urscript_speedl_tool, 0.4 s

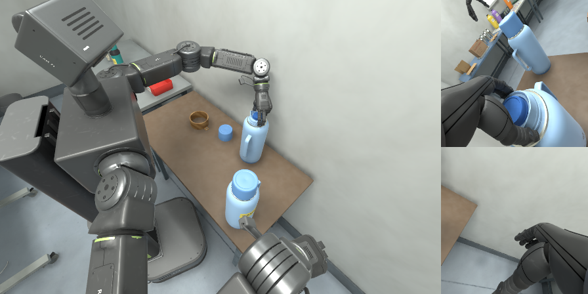R 152 473 82, 0 100 0, 93 0 38, 81, tips 13 -10 103, 18 89 104, 3 90 105, -11 90 102, -24 88 86. L 163 592 635, 0 100 0, -14 0 99, 62, tips 21 -3 104, 19 -78 105, 4 -77 105, -8 -35 47, -19 -35 43. Base. Camera 872, 0 78 62, 100 0 0

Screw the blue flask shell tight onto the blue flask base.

speedl(in_tool([0.000, 0.000, 0.000, 0.00, 0.00, 0.00]), a=5) # right
rq_move(0) # right
set_thumb([0.000, 0.000, 0.000]) # right
set_index([0.000, 0.000, 0.000]) # right
set_middle([0.000, 0.000, 0.000]) # right
set_ring([0.000, 0.000, 0.000]) # right
set_little([0.000, 0.000, 0.000]) # right
speedl(in_tool([0.000, 0.001, -0.012, 0.01, -0.01, 0.00]), a=5) # left
rq_move(106) # left
set_thumb([0.000, 0.000, 0.000]) # left
set_index([0.000, 0.000, 0.000]) # left
set_middle([0.000, 0.000, 0.000]) # left
set_ring([0.000, 0.000, 0.000]) # left
set_little([0.000, 0.000, 0.000]) # left
set_base([0.000, 0.000, 0.000])
